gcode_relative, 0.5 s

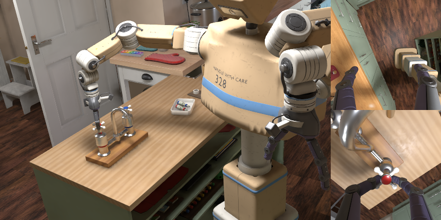R 363 -579 180, 0 -1 -100, 42 91 0, 19, tips 0 -18 144, 0 18 146. L 365 456 483, 3 0 -100, 0 -100 0, 126, tips 0 75 146, 0 -74 147. Base. Camera 968 906 1015, -49 -75 -45, -81 58 -10

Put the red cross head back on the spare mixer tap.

T1 G91 G1 X0.0 Y0.7 Z-8.6 A0.0 B0.0 C0.0 S4.9
T2 G91 G1 X0.4 Y0.2 Z-0.2
